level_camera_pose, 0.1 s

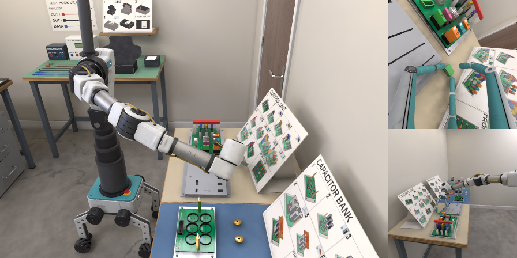R 161 769 1053, 12 64 76, 91 -38 18, 41, tips 0 -27 199, 23 13 200, -23 13 200. Base. Camera 799, -1 51 86, 100 2 0
R540692513512564576591462518041t500500500i500500500m500500500 B500500500

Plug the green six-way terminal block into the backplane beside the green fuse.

R541694515512564576591462518040t500502500i499500500m501499500
